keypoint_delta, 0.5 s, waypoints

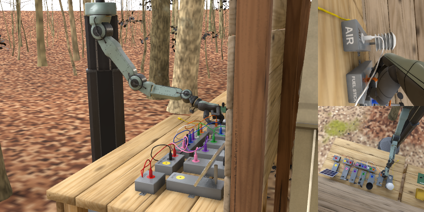R 331 567 1943, 18 67 -72, 98 -20 5, 0, tips 18 42 127, 25 68 133, 8 54 76, -13 51 68. Base. Camera 625, 0 23 97, 100 2 0

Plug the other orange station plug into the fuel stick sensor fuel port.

R501507500498501500498501500t508525486i506474480m500500500r500500500 B500500500
